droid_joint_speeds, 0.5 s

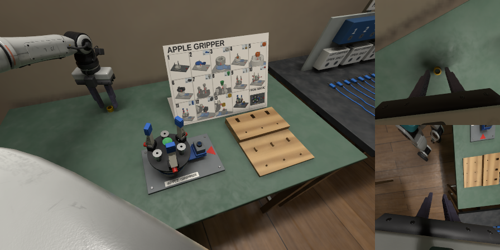R joints 121 63 -92 103 -69 111 -75, 400 -330 307, 0 0 -100, 88 48 0, 32. L joints 92 69 -109 64 -81 75 20, 463 578 33, 0 0 -100, 45 -89 0, 49. Torso joints 395. Base. Camera 140 35 511, 59 29 -76, 44 -90 0

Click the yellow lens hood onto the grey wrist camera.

[0.00, 0.00, 0.00, 0.00, 0.00, 0.00, 0.00, 0.75, -0.07, -0.02, -0.01, -0.03, 0.02, -0.07, -0.01, 0.93, 0.000, 0.000, 0.000, 0.000]
